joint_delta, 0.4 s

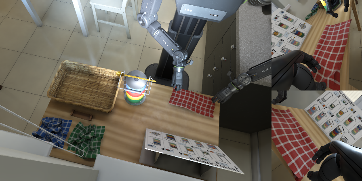R joints -14 12 -52 102 -35 -55 52, 286 11 58, 6 1 -100, 98 21 6, 25, tips 13 20 105, 20 59 105, 6 58 105, -8 34 55, -18 33 50. L joints 45 66 -113 104 -28 -16 87, 312 259 57, -1 1 -100, -73 68 1, 30, tips 12 -18 104, 20 -60 105, 5 -60 105, -8 -34 56, -18 -33 50. Torso joints 859. Base. Camera 842 -171 1069, -42 -5 -91, -22 97 4

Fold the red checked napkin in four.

R490491488511457506514500t500500500i500500500m500500500r500500499l500500500 L608492416524567535426501t500500500i500500500m500499499r500500499l500500500 B500500500
